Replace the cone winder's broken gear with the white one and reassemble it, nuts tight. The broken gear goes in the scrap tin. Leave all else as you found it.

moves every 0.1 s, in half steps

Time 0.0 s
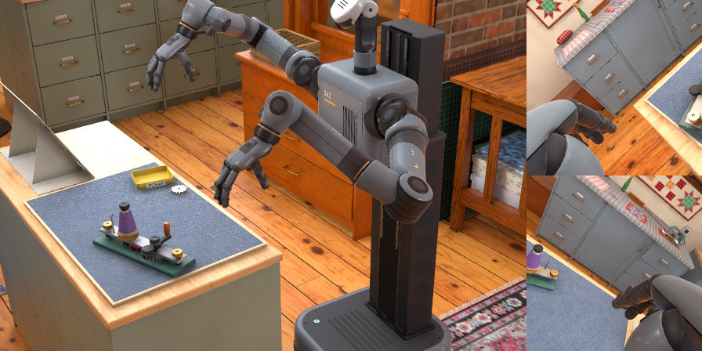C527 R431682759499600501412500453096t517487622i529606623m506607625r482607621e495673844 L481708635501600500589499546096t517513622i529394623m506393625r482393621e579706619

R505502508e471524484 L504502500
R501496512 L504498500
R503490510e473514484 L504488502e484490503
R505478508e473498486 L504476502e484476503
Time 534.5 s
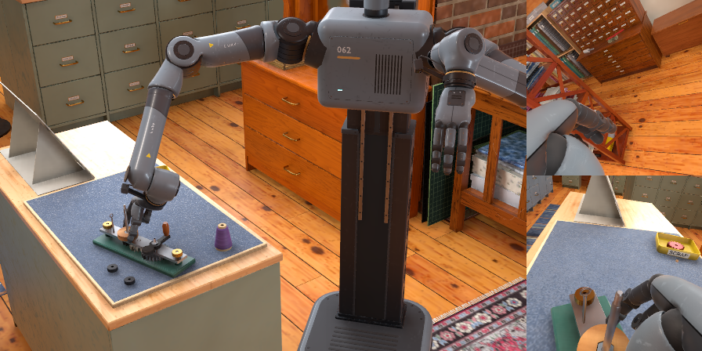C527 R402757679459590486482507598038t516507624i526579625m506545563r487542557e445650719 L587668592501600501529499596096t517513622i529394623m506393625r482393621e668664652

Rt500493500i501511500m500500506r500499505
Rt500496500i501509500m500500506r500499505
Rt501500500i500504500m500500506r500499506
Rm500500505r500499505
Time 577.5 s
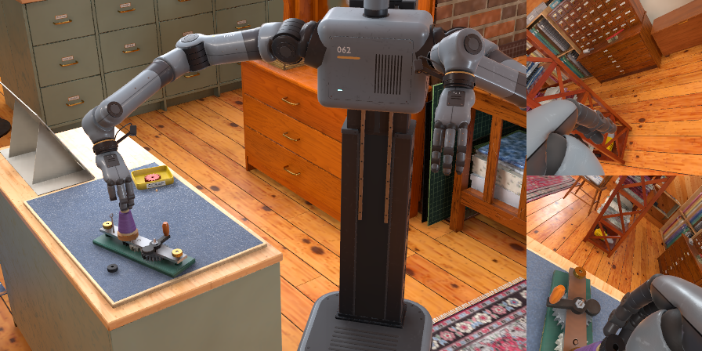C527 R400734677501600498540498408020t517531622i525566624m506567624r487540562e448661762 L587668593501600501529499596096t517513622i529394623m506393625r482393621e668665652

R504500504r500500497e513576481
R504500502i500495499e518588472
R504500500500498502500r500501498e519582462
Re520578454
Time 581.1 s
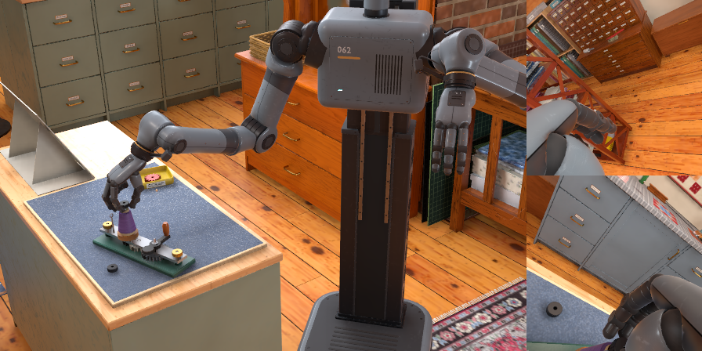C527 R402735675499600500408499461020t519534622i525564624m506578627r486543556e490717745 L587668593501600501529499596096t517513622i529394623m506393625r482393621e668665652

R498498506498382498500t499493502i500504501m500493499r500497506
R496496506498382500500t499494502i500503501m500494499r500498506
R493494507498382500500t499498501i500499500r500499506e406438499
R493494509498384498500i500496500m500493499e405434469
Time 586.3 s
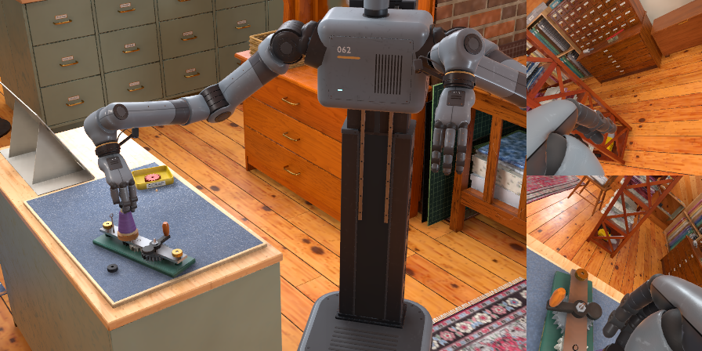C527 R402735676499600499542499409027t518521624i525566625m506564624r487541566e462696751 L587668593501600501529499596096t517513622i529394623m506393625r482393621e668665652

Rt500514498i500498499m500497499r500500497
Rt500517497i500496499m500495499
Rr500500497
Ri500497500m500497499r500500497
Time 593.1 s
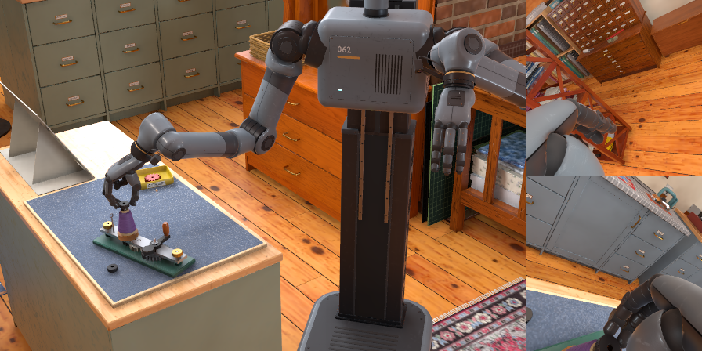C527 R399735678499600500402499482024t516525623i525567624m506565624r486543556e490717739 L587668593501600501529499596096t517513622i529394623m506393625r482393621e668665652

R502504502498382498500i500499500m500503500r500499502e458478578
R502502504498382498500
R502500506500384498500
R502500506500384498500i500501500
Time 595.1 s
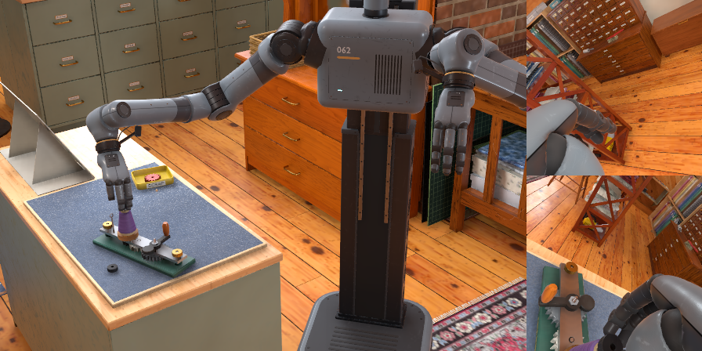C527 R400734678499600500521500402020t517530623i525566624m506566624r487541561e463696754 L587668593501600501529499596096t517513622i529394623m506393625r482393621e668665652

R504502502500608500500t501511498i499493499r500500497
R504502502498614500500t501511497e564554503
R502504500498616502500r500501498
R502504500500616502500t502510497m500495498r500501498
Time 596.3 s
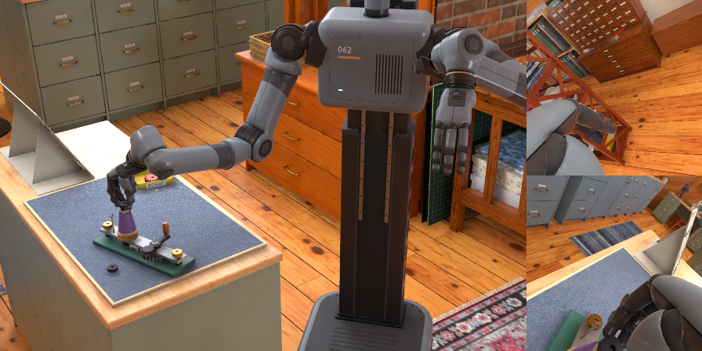C527 R399735678499600497426501568019t516529623i525564625m506564624r486542556e488713719 L587668593501600501529499596096t517513622i529394623m506393625r482393621e668665652

R500502504504580500500
R502502504504534498500t503512497
Rt502505499i500498500m500498500
Rt500499501i500499501m500499500
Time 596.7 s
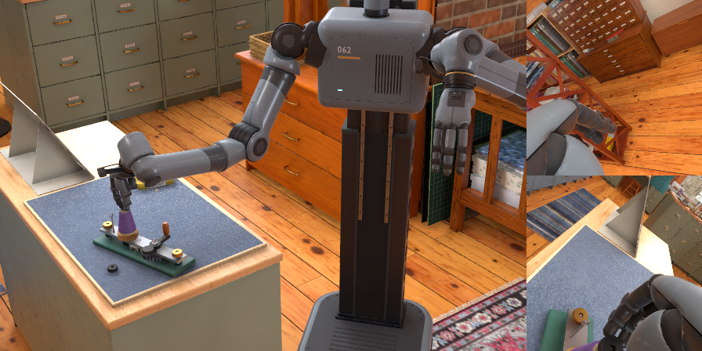C527 R399736678499600499455500590020t516529623i525565624m506565624r486542556e485708710 L587668593501600501529499596096t517513622i529394623m506393625r482393621e668665652

R500502506500464500500t500498500i500500501m500501500e498508520
R500502504500416498500t500498500i500501500m500502500
R502502506500390498500i500502500m500502500
R504502506500384500500e511528593
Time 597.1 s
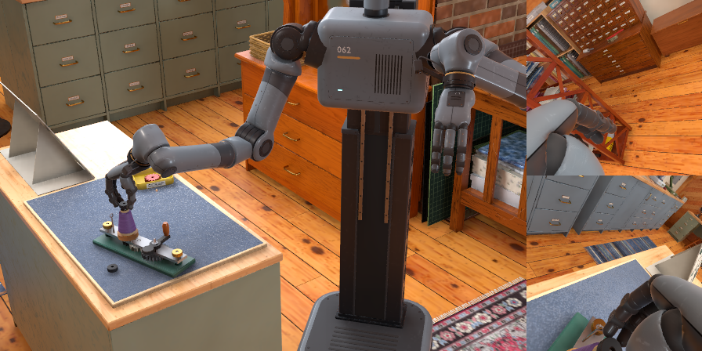C527 R399735678499600499411499546025t516525623i525567625m506567624r486542556e489714723 L587668593501600501529499596096t517513622i529394623m506393625r482393621e668665652

R504502504500384500500
R504502504500382498500t499500500
R502502504500382498500i500501500r500499502e473488584
R502502502500382500500t500499500m500501500r500499504
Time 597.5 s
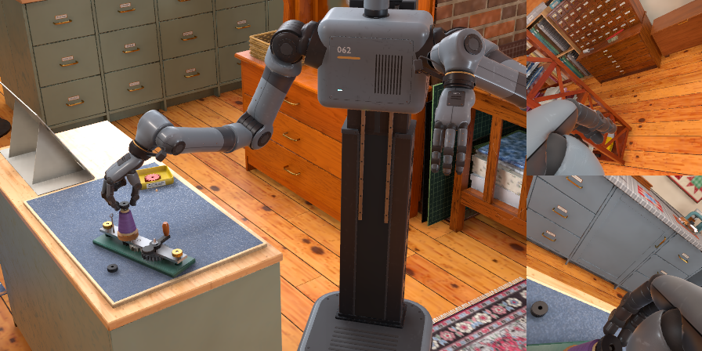C527 R400735678499600500408499460026t515525623i525568625m506567624r487542557e488716746 L587668593501600501529499596096t517513622i529394623m506393625r482393621e668665652

R502502504498382500500t501500500r500499504
R500500506498384498500r500499505
R500500506498384498500t501500500r500499505e419444518
R500500504498382498500t501501500i500497499r500499506
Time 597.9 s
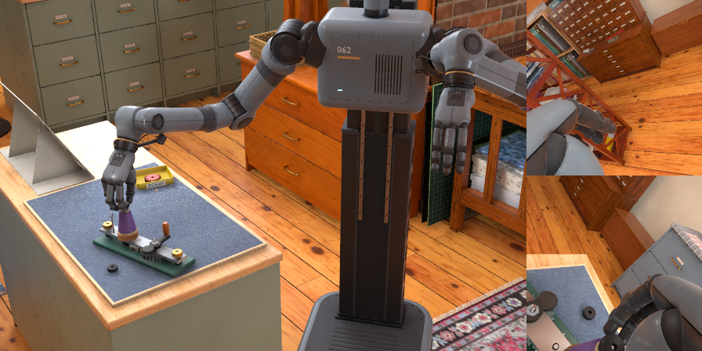C527 R400735678498600500471500404027t516525623i525568625m506568624r487540563e476706760 L587668593501600501529499596096t517513622i529394623m506393625r482393621e668665652

R500498504498382498500i500498499m500501500e412438457
R498496502498384498500t501505499i500497499m500499500r500500502
R500496502498420498500t501509498i500495499m500497499r500500498
R500494504498466498500t501513497i499494499m500494499r500500497
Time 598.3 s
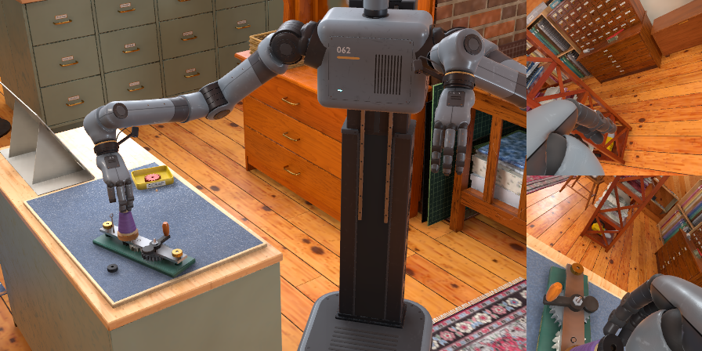C527 R399735677499600499539500408021t517528623i525566624m506566624r487540565e462695753 L587668592501600501529499596096t517513622i529394623m506393625r482393621e668665652

hold
R504498504500500500500i499493498r500500497
R504498502500534500500i499491498m500496499r500500497
R506500500500582500500t500506498i499492498m500497499
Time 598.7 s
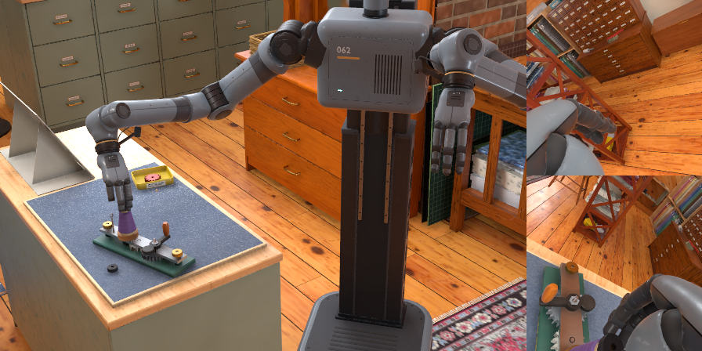C527 R399735678499600500522500402019t517530623i525566624m506565624r487540562e463696755 L587668592501600501529499596096t517513622i529394623m506393625r482393621e668665652

R506500502500608500500t500506499i499494499r500500497e560552525
R504500502498614502500t501508498
R502500502498616502500t502510498i499493498m500496499r500501497e563554479
R502500502500616502500
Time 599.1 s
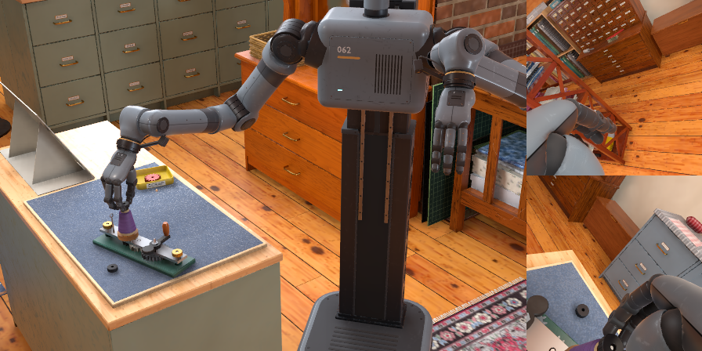C527 R400735678499600499440499420019t516530623i525566625m506565624r487541558e478708760 L587668593501600501529499596096t517513622i529394623m506393625r482393621e668665652

R502500500500616500500i499492498r500501498
R502500500500616502500t502510497r500501499
R502500500500616502500r500501499
R500500502502616502500t502511497r500501499
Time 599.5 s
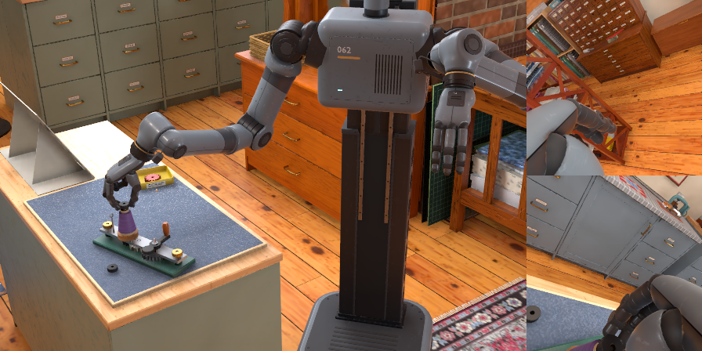C527 R400735678499600498400499496019t517529623i525565625m506564624r487542557e488716745 L587668593501600501529499596096t517513622i529394623m506393625r482393621e668665652

R500500502502616500500
R500500502502616500500
R500500502502618500500e468458370
R500498502502616500500
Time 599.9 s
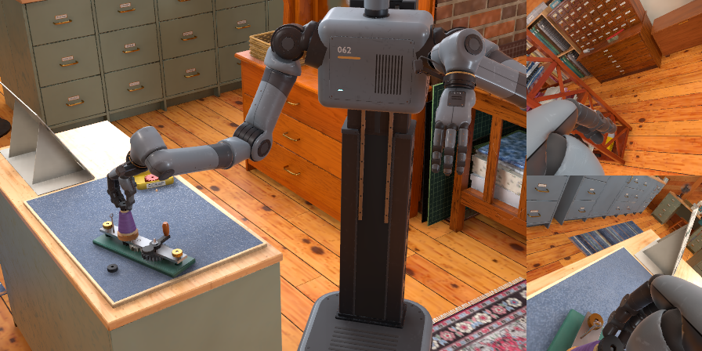C527 R399736678498600497434501575019t516529623i525564625m506564624r486542556e487713721 L587668593501600501529499596096t517513622i529394623m506393625r482393621e668665652

R500498504504580500500
R502498504504534500500t502511498i500495499m500498499
R502498504t501505499i500498499m500499499
Rt500499500i500501500m500499500
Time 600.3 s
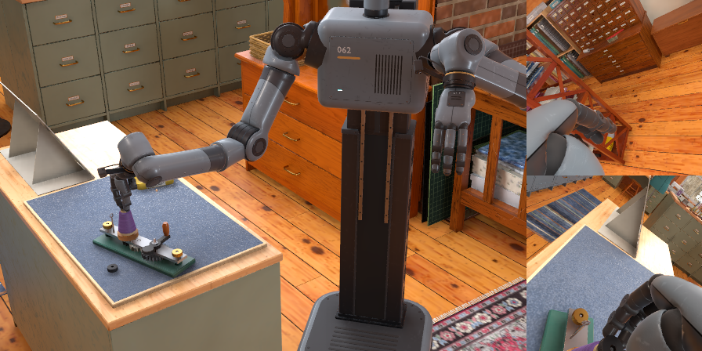C527 R399736678498600499455500589020t516528623i525564625m506564624r486542556e484708711 L587668593501600501529499596096t517513622i529394623m506393625r482393621e668665652

R500500504500464498500m500501500
R502500504500416498500t500499500i500502500m500502500
R504500504500390498500t500498500i500503500m500503500e515534587
R504500504500386500500
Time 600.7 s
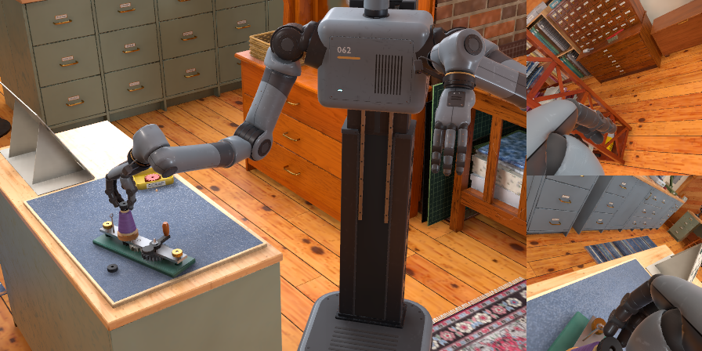C527 R399735678499600499411500546025t516525624i525567625m506567624r486542556e488714724 L587668593501600501529499596096t517513622i529394623m506393625r482393621e668665652

R504502504500384500500
R504504504500382500500e489500591
R502504504500382498500t501500500i500501500r500499504
R502502504498384498500m500501500r500498506
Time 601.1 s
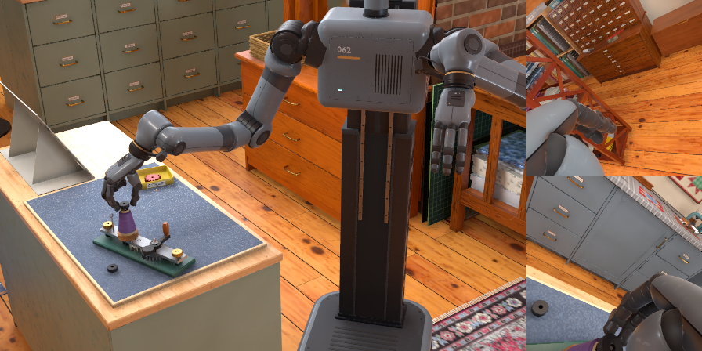C527 R400735678499600500408499460027t516525623i525568625m506567624r487542558e487715747 L587668593501600501529499596096t517513622i529394623m506393625r482393621e668665652

R502500504498384498500r500498508
R502500504498384498500
R500500504498382498500r500500504
R498500504498384498500e415440489
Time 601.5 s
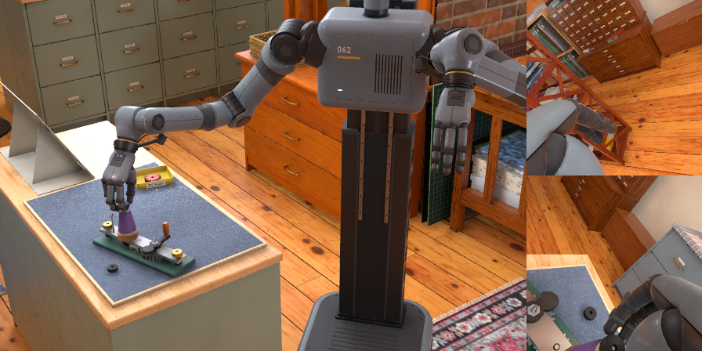C527 R400735678498600501472500404027t517524624i525569625m506568624r487540565e475705761 L587668593501600501529499596096t517513622i529394623m506393625r482393621e668665652

R498498504498384498500r500500502
R500498502498384498500m500501501
R500496502498418498500
R500494504498466498500
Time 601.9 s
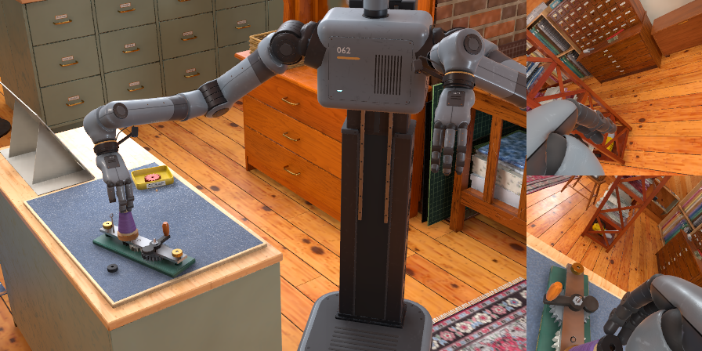C527 R399735677498600499540500408028t517524624i525569625m506569625r487540567e461694754 L587668592501600501529499596096t517513622i529394623m506393625r482393621e668665652

hold
hold
Rt500501500i500499500m500498500
Rm500499500
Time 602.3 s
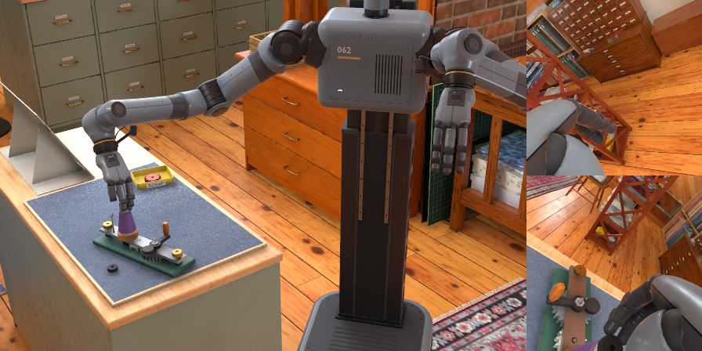C527 R400734678498600499540499409027t517525624i525568625m506569625r487540567e460693754 L587668593501600501529499596096t517513622i529394623m506393625r482393621e668665652

Rt500505499i500498499m500497499r500500499
R504502502t500503500i500497500m500496500r500501500
Ri500499500m500498500r500500499
Rt500505499i500497500m500497499r500500499
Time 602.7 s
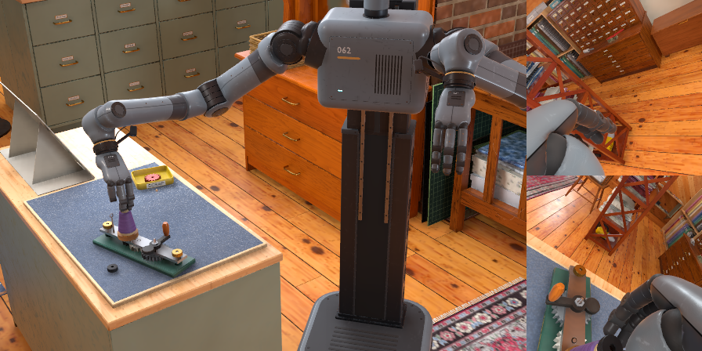C527 R400734678499600499540499409022t517527623i525567625m506566625r487541566e460693754 L587668593501600501529499596096t517513622i529394623m506393625r482393621e668665652

R504500504500502500500t501507498i500496499m500497498r500500497
R504502502500536500500t501509498i500495499m500495498
R504504502500582498500i500495499r500500497e544542521
R504502502500608500500r500500497
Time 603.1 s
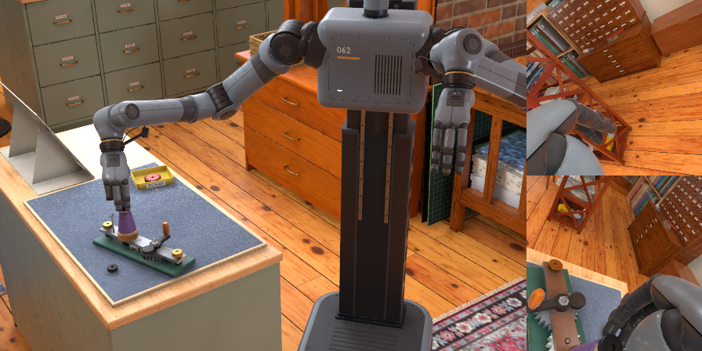C527 R400734678500600500501500400019t517530623i525566625m506565624r487541563e465698758 L587668593501600501529499596096t517513622i529394623m506393625r482393621e668665652

R504502502500616500500t501509498i500494499m500495499e563554507
R504504502498616500500t501510497m500494498r500500497
R502504500498616502500i499493498
R502502500500618502500r500501497
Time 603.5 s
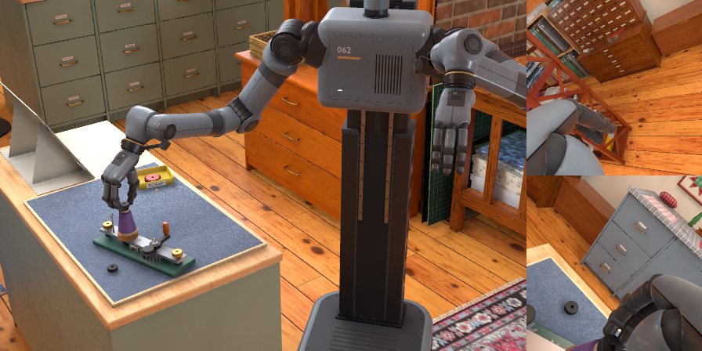C527 R400735678500600499431499427019t517530623i525566625m506565624r487541560e480709760 L587668593501600501529499596096t517513622i529394623m506393625r482393621e668665652

R502502500502616502500
R502502500502616502500r500501498
R500502500502618502500
R500502502502618500500m500496499r500501499
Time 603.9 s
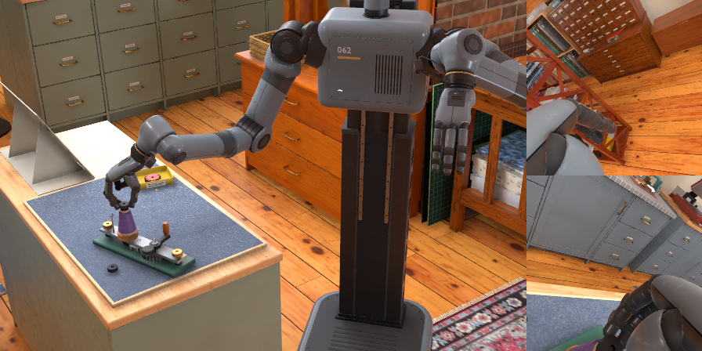C527 R400735678500600498402500518019t517529623i525565624m506564624r487542557e487716741 L587668593501600501529499596096t517513622i529394623m506393625r482393621e668665652

R500502502502618500500
R500502502502618502500
R500502502502616502500
R502500502502582500500t502512497i500496499
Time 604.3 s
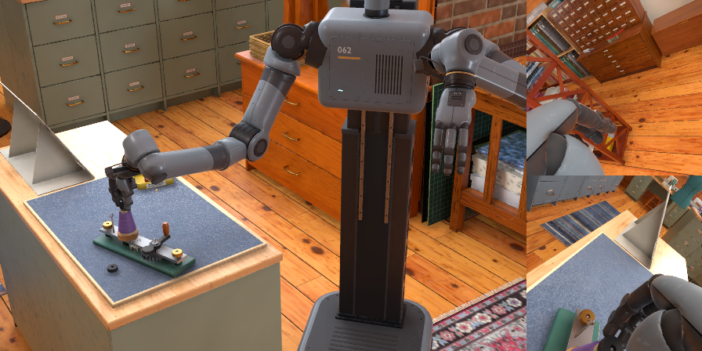C527 R399736678499600498442501582019t516528623i525564624m506564624r486543557e485710716 L587668593501600501529499596096t517513622i529394623m506393625r482393621e668665652

R502500504502534500500t502511498
Rt501505499i500498499m500498499
Rt500499500i500500499m500500499
R502502504500466500500t500499500i500501500m500501500
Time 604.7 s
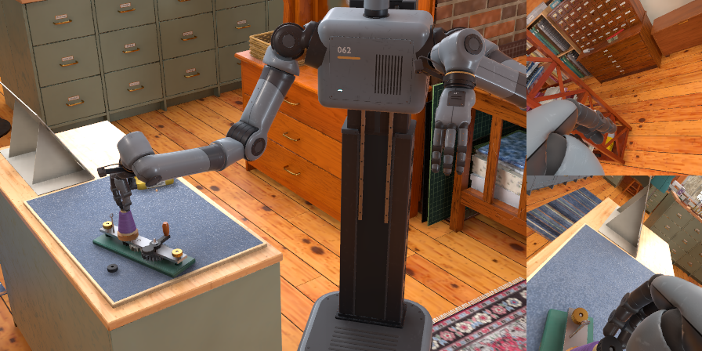C527 R399736678499600498452501588021t516527623i525565624m506564624r486543557e484708712 L587668593501600501529499596096t517513622i529394623m506393625r482393621e668665652

R502502502500418498500t500499500i500502500m500502500e507526564
R504502504500390498500t500499500
R504500504500384500500
R502500504500384500500m500501500
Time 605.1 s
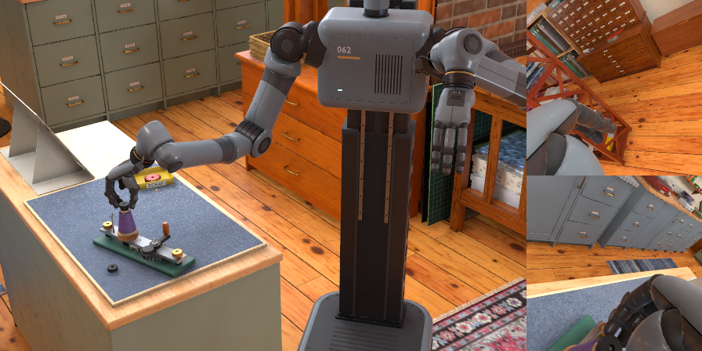C527 R400736678500600500403500526024t516526623i525567624m506566624r486543557e487715732 L587668593501600501529499596096t517513622i529394623m506393625r482393621e668665652

R502502502498382500500e487498591
R502502502498382500500t500501500
R502500504498384500500
R500498506498384498500
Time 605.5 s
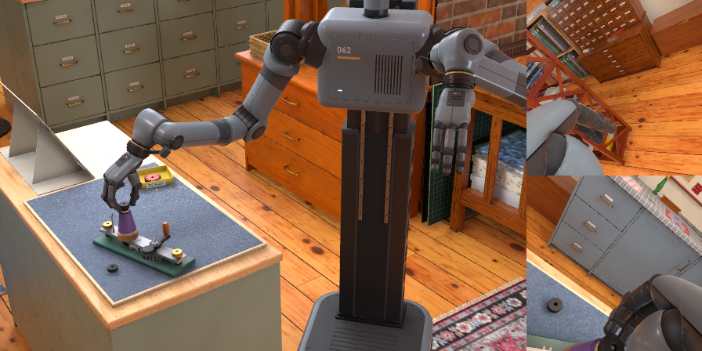C527 R400735678499600500413499450024t516526623i525567624m506567624r486543557e485713754 L587668593501600501529499596096t517513622i529394623m506393625r482393621e668665652

R500498506498384498500
R500500504496384498500
R500500502498384498500t501500500i500502500m500501500r500498505e419440484
R500498502498384498500t501501500i500501500m500500501r500498510
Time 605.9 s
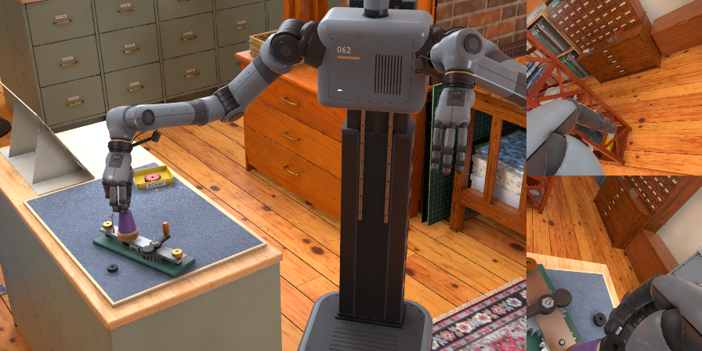C527 R400735678498600500494500400025t517527623i525568624m506568624r487541559e471701762 L587668593501600501529499596096t517513622i529394623m506393625r482393621e668665652

R500496502498386498500t501505499i500499500m500498499r500498508
R500494504498420498500t501509498i500496500m500495499r500500502
R500494504498466498500t501512497i500495499m500494498r500500497
R502496502
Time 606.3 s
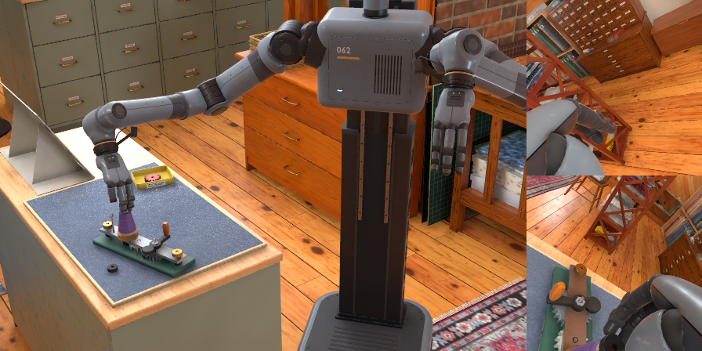C527 R400735678499600499540500408020t518530623i525567624m506566624r487540563e460693755 L587668593501600501529499596096t517513622i529394623m506393625r482393621e668665652

Rt500511497i500496499m500494498r500500497
R504498500500534500500r500500497
R504500500500580500500e540540521
R504498502500606500500r500500497
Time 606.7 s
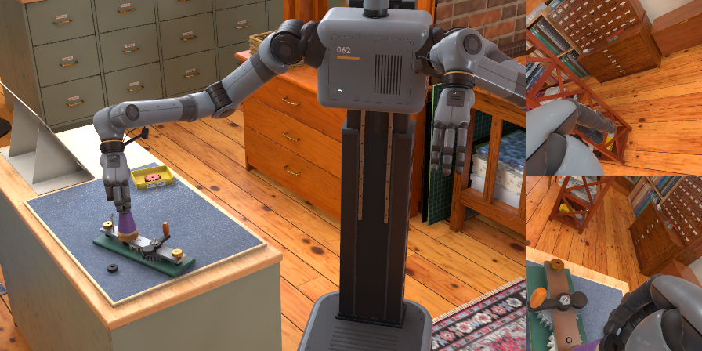C527 R400735678499600500512500401020t517530623i525566624m506566624r487540560e465697759 L587668593501600501529499596096t517513622i529394623m506393625r482393621e668665652

R504498502498614500500
R502500500498614502500e557552485
R502500500500610502500i500496499r500501498
R502498500500578502500
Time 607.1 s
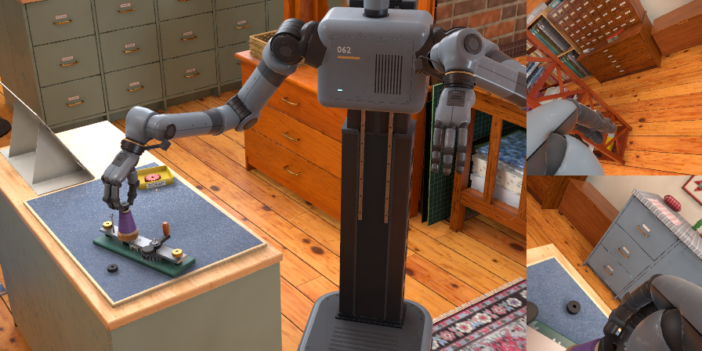C527 R400735678500600499428499430019t516530623i525566624m506565624r487541557e479708761 L587668593501600501529499596096t517513622i529394623m506393625r482393621e668665652

R502498500500534502500t501510498r500501499
R502498500500508500500t501504499i500498500m500498499
R500498502500498500500t501500500i500501500m500501500r500499501
R500500502500464500500t501499500i500502500
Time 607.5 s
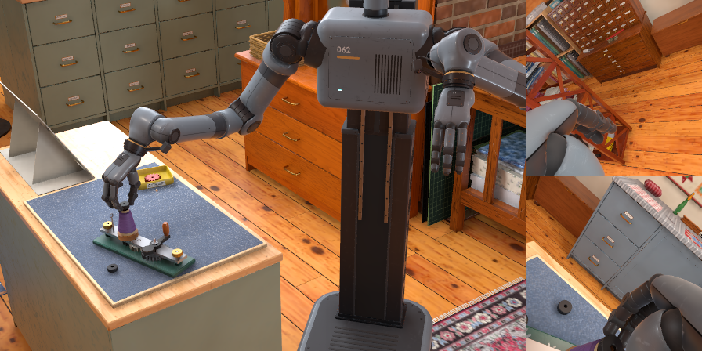C527 R400735677499600499426499433022t516528623i525566624m506566624r487541557e482710759 L587668593501600501529499596096t517513622i529394623m506393625r482393621e668665652

R502500504502418500500i500502500m500502500
R502502506502394500500e428446502
R500502506500388498500i500499500
R500502504498386498500e420444448
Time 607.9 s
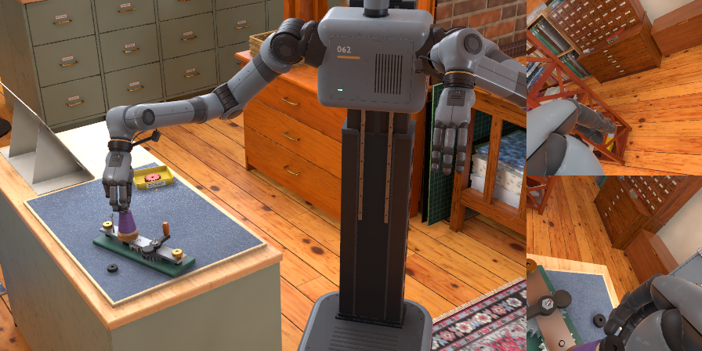C527 R400735678499600500494500400023t517527623i525567624m506567624r487540558e470700763 L587668593501600501529499596096t517513622i529394623m506393625r482393621e668665652

R500500502498386498500
R502496502498420498500
R502496504498466498500t499501499
R504500506500492498500
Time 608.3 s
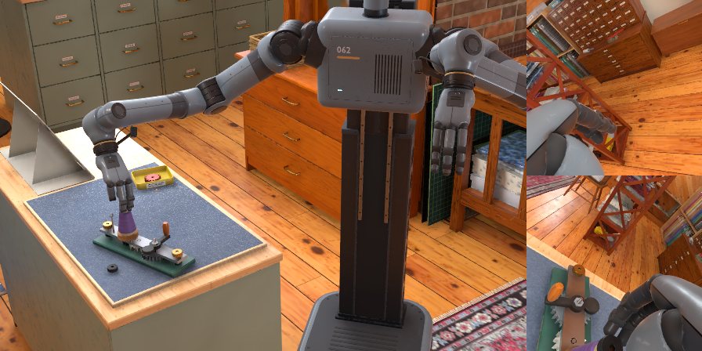C527 R400735677499600499540499408024t517527623i525567624m506567624r487540558e460692755 L587668592501600501529499596096t517513622i529394623m506393625r482393621e668665652

Rt499502499
Rt500499501i500501501r500500505
Rr500501508
R502502502500502500500r500500508
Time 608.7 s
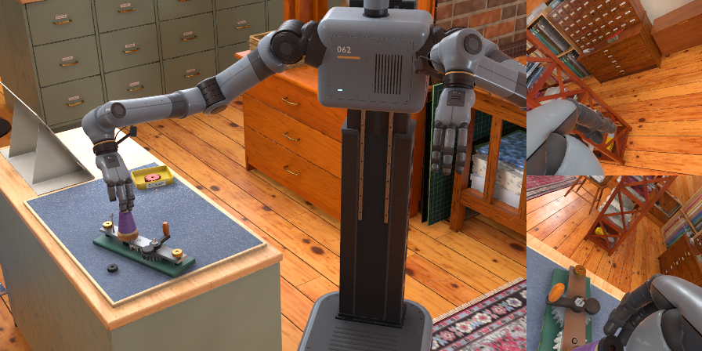C527 R400735677499600499540499408025t516526624i525568625m506567624r487541563e459692755 L587668593501600501529499596096t517513622i529394623m506393625r482393621e668665652

R502502502500504500500t501505500i499494500m500496500
hold
R504500504t500505500i500498500
Rt500503499i500496499m500499500
Rt502521493i499487496m500491496r500500498
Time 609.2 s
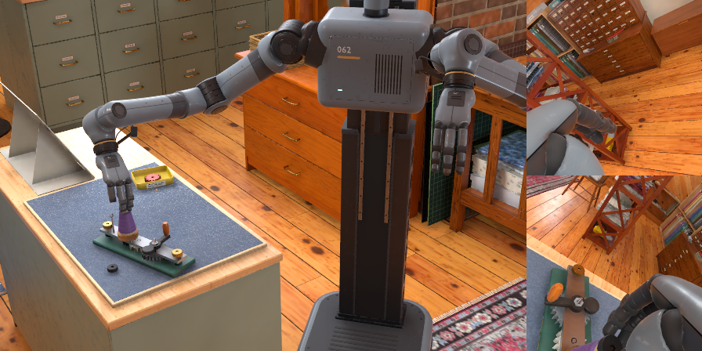C527 R400735677499600499538499408021t516528624i525566625m506565625r487540566e460692755 L587668593501600501529499596096t517513622i529394623m506393625r482393621e668665652

Rt505537483i498478492m500483492r500500497
Rt507544476i498474489m500479489
Rt507542477m500480490r500500497
Rt507539481i498476490m500481491r500500497
